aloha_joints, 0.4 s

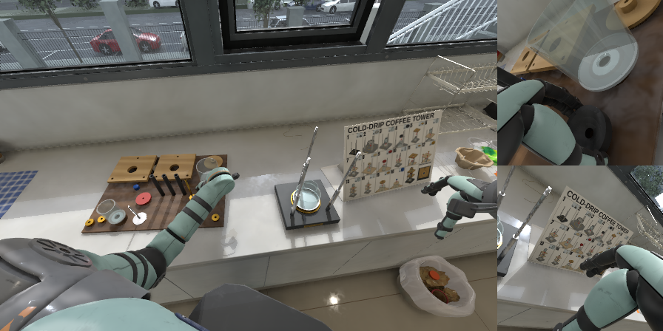R joints 41 57 -16 138 105 -136 110, 398 -226 1117, 0 0 -100, 100 0 0, 81, tips 13 -10 103, 18 89 104, 3 90 105. L joints 13 15 -8 92 22 -122 128, 428 351 807, 1 0 -100, -18 -98 0, 51, tips 13 -8 105, 18 -71 106, 3 -72 105. Torso joints 326. Base. Head 22 45. Camera 94 30 1455, 62 27 -74, 38 -93 -2
[0.235, 0.270, -0.143, 1.607, 0.377, -2.132, 2.235, 0.63, 0.013, -0.008, 0.105, 0.018, -0.071, 0.106, 0.003, -0.072, 0.105, 0.716, 0.999, -0.287, 2.407, 1.826, -2.378, 1.923, 1.00, 0.013, -0.010, 0.103, 0.018, 0.089, 0.104, 0.003, 0.090, 0.105, 0.326, 0.000, 0.000, 0.000, 0.386, 0.781]

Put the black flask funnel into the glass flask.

[0.237, 0.249, -0.111, 1.654, 0.386, -2.191, 2.221, 0.45, 0.014, -0.030, 0.102, 0.018, -0.056, 0.104, 0.004, -0.062, 0.103, 0.716, 1.000, -0.287, 2.407, 1.826, -2.378, 1.923, 1.00, 0.013, -0.010, 0.103, 0.018, 0.089, 0.104, 0.003, 0.090, 0.105, 0.326, 0.000, 0.000, 0.000, 0.385, 0.780]
